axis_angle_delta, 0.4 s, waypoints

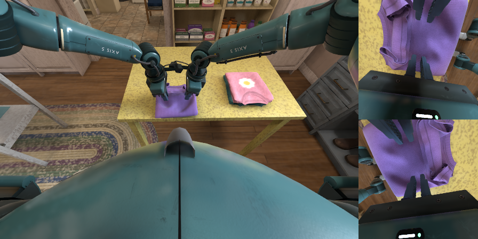R 521 -35 849, 13 18 -97, 99 -1 13, 12. L 516 61 847, 13 -17 -98, -99 3 -14, 12. Base. Head 0 56. Camera 100 0 1281, 56 0 -83, 0 -100 0

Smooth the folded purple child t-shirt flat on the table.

right position: 0.0 0.0 -1.3; rotation: 0.06 1.00 -0.03 0.5
left position: 0.0 0.0 -1.3; rotation: -0.02 1.00 -0.02 0.7
base: 0.0 0.0 0.0
